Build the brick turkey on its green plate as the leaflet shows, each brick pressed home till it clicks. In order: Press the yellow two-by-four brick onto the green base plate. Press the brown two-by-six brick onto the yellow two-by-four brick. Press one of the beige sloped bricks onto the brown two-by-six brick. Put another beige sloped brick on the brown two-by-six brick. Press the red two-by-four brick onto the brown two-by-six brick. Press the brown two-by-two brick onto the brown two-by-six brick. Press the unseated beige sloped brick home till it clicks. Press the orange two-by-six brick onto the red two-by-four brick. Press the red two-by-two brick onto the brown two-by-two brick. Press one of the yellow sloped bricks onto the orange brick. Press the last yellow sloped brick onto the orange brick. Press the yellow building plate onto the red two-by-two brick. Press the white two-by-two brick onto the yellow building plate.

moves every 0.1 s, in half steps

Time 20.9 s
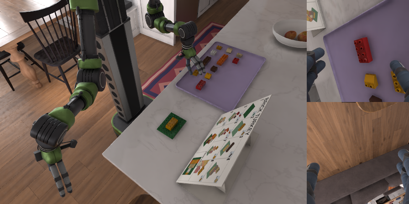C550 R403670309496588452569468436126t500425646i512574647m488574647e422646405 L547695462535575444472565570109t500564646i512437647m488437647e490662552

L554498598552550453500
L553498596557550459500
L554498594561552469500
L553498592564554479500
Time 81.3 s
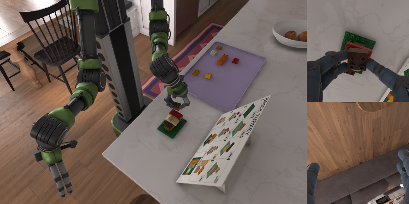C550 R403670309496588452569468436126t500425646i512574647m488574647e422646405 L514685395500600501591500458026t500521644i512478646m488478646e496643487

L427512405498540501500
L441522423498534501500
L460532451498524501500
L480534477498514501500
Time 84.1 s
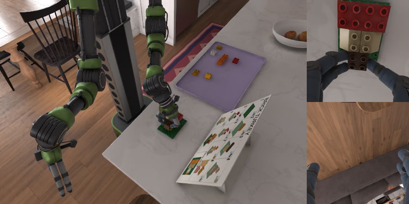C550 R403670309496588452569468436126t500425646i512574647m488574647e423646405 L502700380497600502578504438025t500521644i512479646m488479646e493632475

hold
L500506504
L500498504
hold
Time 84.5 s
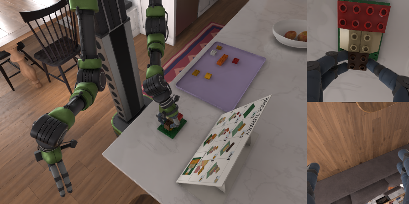C550 R403670309496588452569468436126t500425646i512574647m488574647e423646405 L502699380497600502578504438026t500521644i512479646m488479646e493632475

L500498504
L500498504
hold
hold
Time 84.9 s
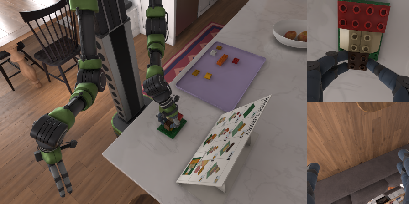C550 R403670309496588452569468436126t500425646i512574647m488574647e423646405 L502699380497600502578504438026t500521644i512479646m488479646e493633476

Lt500485495i500515495m500515495
L500494504t500495499i500505499m500505499
L499488503t500501500i500499500m500499500
L499480503t500502500i500498500m500498500
L499464503499500498500t500503500i500497500m500497500
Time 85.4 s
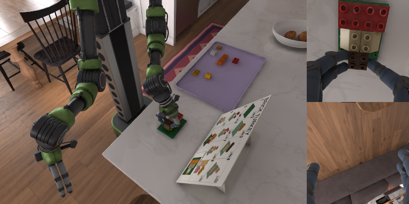C550 R403670308496588452569468436126t500425646i512574647m488574647e423646405 L502698380497600503578504438030t500524645i512477647m488477647e493633476

L505454504498500496500t500503500i500496500m500496500
L524462507497500495500t500505500i500495500m500495500
L547480511
L566496512496500497500
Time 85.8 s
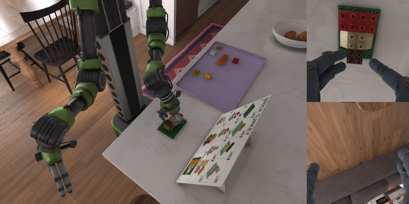C550 R403670309496588452569468436126t500425646i512574647m488574647e422646405 L506692380499600501578501438039t500528645i512472647m488472647e494634477

L568504511t500502501
L548506508
L523512505499500498500
L506520503
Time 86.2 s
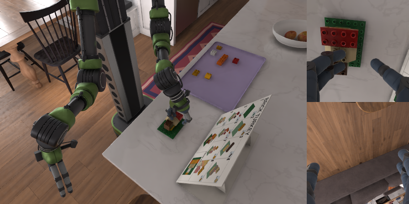C550 R403670309496588452569468436126t500425646i512574647m488574647e423646405 L515693381499600500578501438042t500530646i512471647m488471647e498636479

L500526504
L500524504
L500528504
L500528504
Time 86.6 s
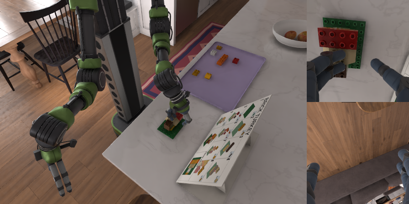C550 R403670309496588452569468436126t500425646i512574647m488574647e422646405 L515695381499600500578500438042t500530646i512472645m488472645e498635478

L502526504
L502514504i500499502m500499502
L500500504
L500486504i500499503
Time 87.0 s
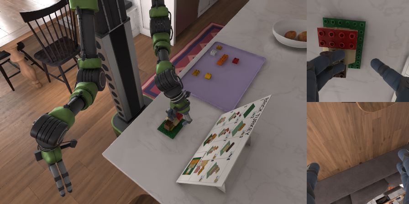C550 R403670309496588452569468436126t500425646i512574647m488574647e423646405 L515695381499600500578501438042t500530646i512471646m488471646e498635478

L498476505m500499502
L498476505m500500501
Li500501500m500501500
Li500501499m500501499
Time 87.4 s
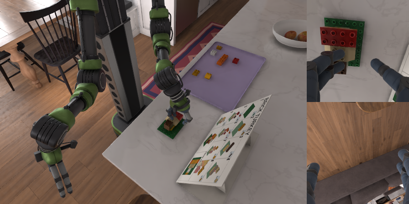C550 R403670308496588452569468436126t500425646i512574647m488574647e422646405 L515692381500600500578500438043t500530646i512470648m488470648e498636479

hold
hold
hold
hold
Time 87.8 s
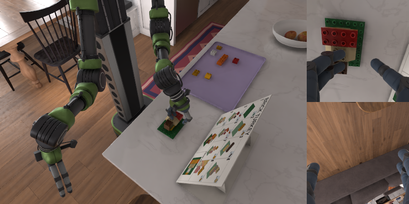C550 R403670308496588452569468436126t500425646i512574647m488574647e422646405 L515692381500600500578500438042t500530646i512471647m488471647e498636479

L500488504t500508500i500492500m500492500
L502476508500498500500t500516500i500484500m500484500
L510462522500490500500t500523500i500477500m500477500
L526454543500482500500t500526500i500474500m500473500
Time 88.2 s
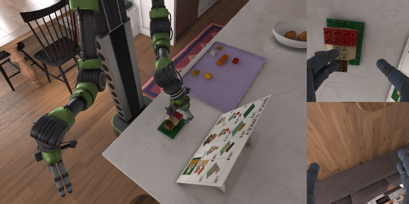C550 R403670309496588452569468436126t500425646i512574647m488574647e422646405 L515689382500600500579500439070t500544646i512457648m488457647e498636479

L545458573500472500500t500520499i500480499m500480499
L563470598500464500500m500488499
L573486615500460500500
L575496621500458500500
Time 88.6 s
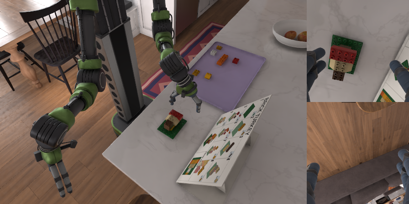C550 R403670309496588452569468436126t500425646i512574647m488574647e422646405 L525683396500600499589500455109t500564645i512438647m488438647e501644489

L576502622502458499500
L576506622503458501500
L577508620503458501500
L577510620500458500500
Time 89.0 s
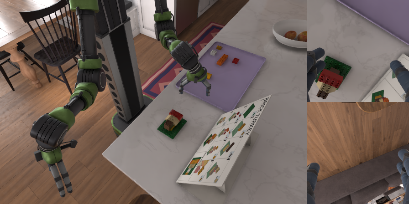C550 R403670309496588452569468436126t500425646i512574647m488574647e422646405 L536684414500600499597500476110t500564645i512438647m488437646e504652502

L575512621502458499500
L576516622502458499500
L576516622502458499500
L575516621500458500500
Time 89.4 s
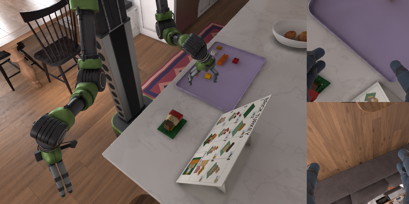C550 R403670309496588452569468436126t500425646i512574647m488574647e422646405 L550686434500600500600500500110t500564645i512438647m488437646e506657514

L575516621500460500500
L575516621502460499500
L577516620502460499500
L577516620502458499500
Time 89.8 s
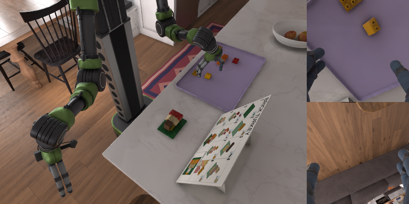C550 R403670309496588452569468436126t500425646i512574647m488574647e422646405 L564689457500600499596500527110t500564645i512438647m488437646e507659524

L575516621502458499500
L575516621502458499500
L574516619502458499500
L574516619500458500500
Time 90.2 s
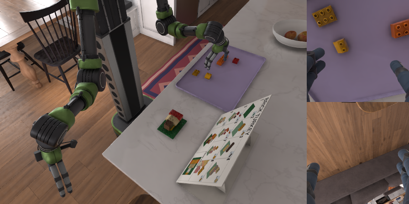C550 R403670309496588452569468436126t500425646i512574647m488574647e422646405 L578692477500600500586500551110t500564645i512438647m488437646e508660530

L574520619500458500500
L573524617500460500500
L567530605502464499500
L555536588502468499500
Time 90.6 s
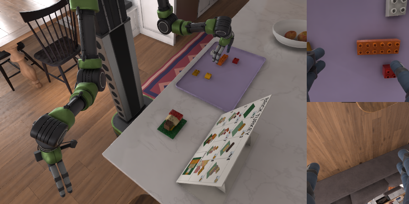C550 R403670309496588452569468436126t500425646i512574647m488574647e422646405 L590696496499600499572501570110t500564645i512438647m488437646e510661534

L536538558502476499500
L518538533
L505526513502494499500
hold
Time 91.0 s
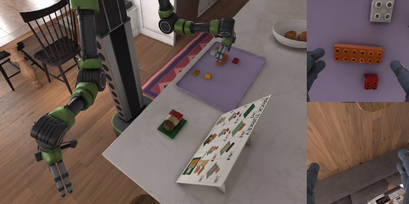C550 R403670309496588452569468436126t500425646i512574647m488574647e422646405 L595703504499600500564501577110t500564645i512438647m488437646e511660535

hold
L499500503
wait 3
L501500502
hold
hold
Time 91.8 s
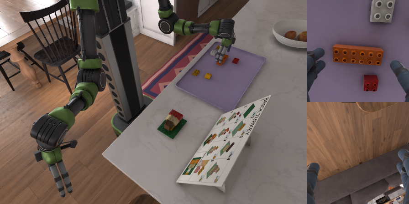C550 R403670309496588452569468436126t500425646i512574647m488574647e422646405 L595703504500600500564500577110t500564645i512438647m488437646e511660534

hold
L499516503
L499532503
L499538503
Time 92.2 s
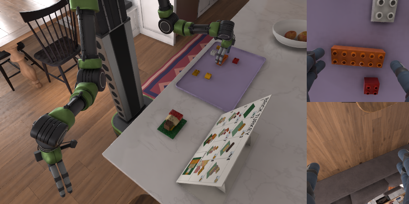C550 R403670309496588452569468436126t500425646i512574647m488574647e422646405 L595706504499600500564500577110t500564645i512438647m488437646e511660535

L499530503
L499516503
hold
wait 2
Lt500491500i500508500m500509500
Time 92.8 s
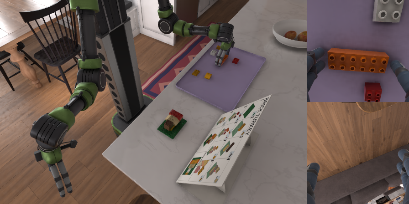C550 R403670309496588452569468436126t500425646i512574647m488574647e422646405 L595709503500600500564500577110t500564645i512438647m488437646e511661535

Lt500487500i500512500m500512500
Lt500487500i500512500m500512500
Lt500488500i500512500m500512500
Lt500494501i500504501m500505501
Lt500481501i500513501m500514501
Lt500469498i500522500m500523500
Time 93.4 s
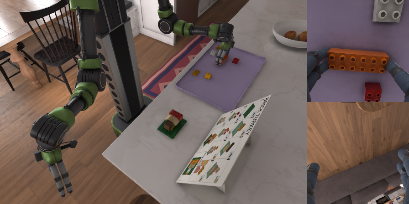C550 R403670309496588452569468436126t500425646i512574647m488574647e422646405 L595709503500600500564500577090t500554645i512446647m488446647e511661535

Lt500467497i500525499m500526499
L499494503t500467496i500527499m500528499
L499484503
L495468496499504498500
L488450486499510498500
